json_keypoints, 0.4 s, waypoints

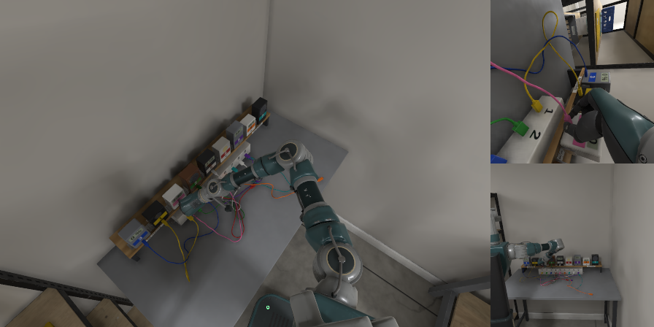R 624 -277 123, 65 -18 -74, 26 96 0, 1, tips 17 36 124, 16 59 126, 6 45 62, -10 43 56, -22 42 51. Base. Camera 218 24 1119, 21 -51 -83, -92 -39 0
{"arm": {"points": [546.6, -255.6, 212.0, 621.6, -287.5, 123.3, 627.2, -267.1, 123.2], "thumb": [17.3, 35.7, 124.1], "index": [15.6, 58.8, 126.0], "middle": [6.5, 44.8, 62.4], "ring": [-10.0, 42.8, 55.6], "little": [-21.9, 41.7, 50.6]}, "base": [0.0, 0.0, 0.000]}

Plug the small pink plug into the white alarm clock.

{"arm": {"points": [550.0, -259.7, 217.3, 624.0, -284.3, 125.6, 628.1, -264.7, 125.8], "thumb": [18.0, 45.0, 121.0], "index": [16.7, 49.1, 122.8], "middle": [6.4, 44.8, 62.8], "ring": [-10.1, 42.8, 55.7], "little": [-21.5, 41.6, 50.8]}, "base": [-0.2, 0.1, 0.000]}
